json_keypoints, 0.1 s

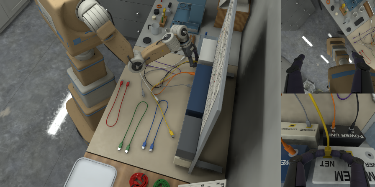R 454 -522 160, 33 -40 -86, 78 62 1, 10, tips 0 -14 129, 0 12 129. L 358 199 556, 0 0 -100, 0 -100 0, 126, tips 0 75 146, 0 -74 147. Base. Camera -298 -1099 1177, 31 48 -82, 82 -57 -3
{"right": {"points": [415.0, -474.3, 263.0, 442.6, -531.2, 159.9, 465.8, -512.7, 160.3], "thumb": [0.0, -14.2, 128.8], "index": [0.0, 12.1, 129.1]}, "left": {"points": [358.6, 198.9, 675.9, 358.3, 125.8, 555.9, 358.2, 271.9, 555.9], "thumb": [0.0, 74.5, 146.0], "index": [0.0, -74.1, 146.5]}, "base": [0.0, 0.0, 0.000]}

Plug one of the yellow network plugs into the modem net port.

{"right": {"points": [416.2, -475.1, 262.2, 447.1, -528.8, 158.9, 462.8, -516.4, 159.1], "thumb": [0.0, -12.7, 127.8], "index": [0.0, 9.1, 127.7]}, "left": {"points": [358.9, 198.0, 676.0, 358.7, 125.0, 556.0, 358.7, 271.1, 556.0]}}
